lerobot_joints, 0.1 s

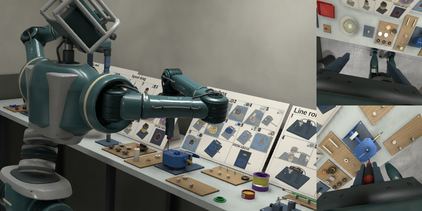R joints 88 35 -79 114 -88 99 -77, 395 -107 944, 1 0 -100, -43 -90 -1, 20. L joints 144 62 -107 114 -54 108 -126, 330 276 1131, 0 0 -100, 0 -100 0, 110. Torso joints 331. Base. Camera -811 -1435 1416, 64 74 -20, 76 -64 5
{"right_j1.pos": 88.1, "right_j2.pos": 35.5, "right_j3.pos": -79.2, "right_j4.pos": 113.5, "right_j5.pos": -87.8, "right_j6.pos": 99.2, "right_j7.pos": -76.8, "right_grip.pos": 19, "left_j1.pos": 143.6, "left_j2.pos": 61.8, "left_j3.pos": -106.8, "left_j4.pos": 113.6, "left_j5.pos": -54.5, "left_j6.pos": 108.3, "left_j7.pos": -126.2, "left_grip.pos": 100, "t1.pos": 331.0, "forward.pos": 0.0, "left.pos": 0.0, "turn_left.pos": 0.0}

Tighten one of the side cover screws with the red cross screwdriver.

{"right_j1.pos": 88.9, "right_j2.pos": 35.6, "right_j3.pos": -79.7, "right_j4.pos": 113.4, "right_j5.pos": -87.0, "right_j6.pos": 98.8, "right_j7.pos": -103.4, "right_grip.pos": 0, "left_j1.pos": 143.8, "left_j2.pos": 61.6, "left_j3.pos": -106.6, "left_j4.pos": 113.1, "left_j5.pos": -54.2, "left_j6.pos": 108.6, "left_j7.pos": -126.2, "left_grip.pos": 100, "t1.pos": 328.1, "forward.pos": 0.0, "left.pos": 0.0, "turn_left.pos": 0.0}
